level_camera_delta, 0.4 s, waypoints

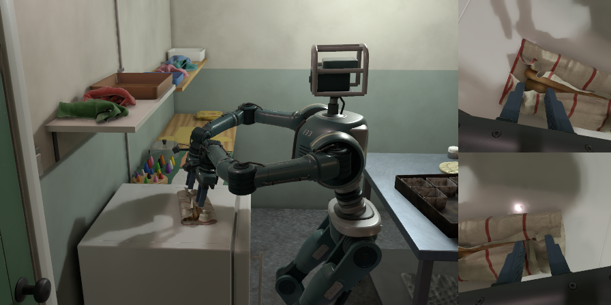R -161 701 1684, -24 97 -7, -29 0 96, 31. L -109 700 1518, -23 97 -7, -28 0 96, 31. Base. Camera 773, 0 32 95, 100 0 0

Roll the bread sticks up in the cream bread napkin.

R501497499502500497500 L502497499501500496500 B500500500
